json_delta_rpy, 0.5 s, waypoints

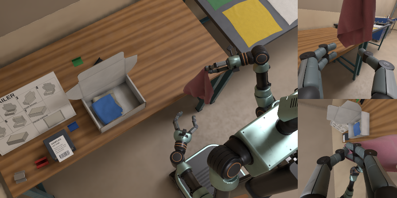R 451 -34 1142, 39 84 -38, 2 -42 -91, 0, tips 0 -4 146, 12 4 148, -12 2 146. L 359 113 915, 66 -74 -9, -75 -66 0, 50, tips 0 34 145, 12 -33 146, -12 -33 147. Base. Camera 76 652 2476, 28 -25 -93, -56 -83 6

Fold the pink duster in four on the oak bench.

{"right": {"position": {"x": -1.6, "y": 9.7, "z": -1.1}, "rotation": {"roll": 9.3, "pitch": 13.5, "yaw": -2.8}, "thumb": {"thumb_x": 0.0, "thumb_y": 10.9, "thumb_z": -4.7}, "index": {"index_x": 0.0, "index_y": -11.9, "index_z": -5.4}, "middle": {"middle_x": 0.0, "middle_y": -5.7, "middle_z": -2.7}}, "left": {"position": {"x": 0.0, "y": 0.1, "z": 0.0}, "thumb": {"thumb_x": 0.0, "thumb_y": -0.7, "thumb_z": -0.1}, "index": {"index_x": 0.0, "index_y": 0.7, "index_z": -0.1}, "middle": {"middle_x": 0.0, "middle_y": 0.6, "middle_z": -0.1}}, "base": {"forward": 0.2, "left": 0.1, "turn_left": 0.0}}
